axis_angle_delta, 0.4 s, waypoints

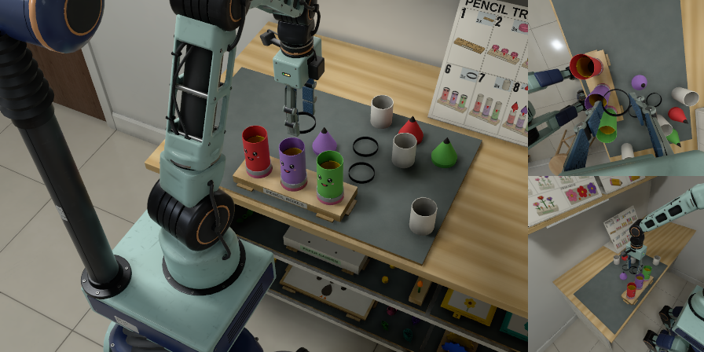R 433 17 186, 1 0 -100, 100 0 1, 58. Base. Camera -486 -511 1189, 55 38 -74, 50 -86 -8

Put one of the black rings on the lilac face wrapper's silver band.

position: -4.9 -0.1 -0.4; rotation: 0.00 1.00 0.09 0.7; gripper: 5.5
